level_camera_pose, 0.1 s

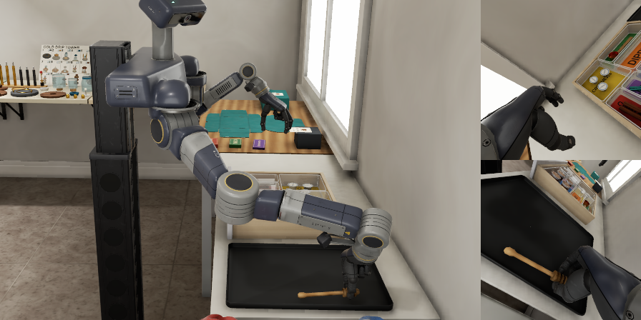R 279 717 1119, 0 100 -7, -2 7 100, 7, tips 15 31 124, 15 62 125, 7 44 65, -10 41 58, -22 41 53. L 143 549 1948, 0 100 0, -97 0 24, 70, tips 15 -4 124, 24 -89 126, 6 -89 125, -10 -40 66, -21 -39 60. Base. Camera 1531, 1 33 94, 100 -2 0
R570679530500600493498507600007t500500500i500500500m500500500r500500500l500500500 L536637737500600500403500524070t500500500i500500500m500500500r500500500l500500500 B500500500

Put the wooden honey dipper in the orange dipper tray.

R569669531500600493500507600000t501512496i502489496m500500498r500501499l500500499 L536637737500600500403500524071
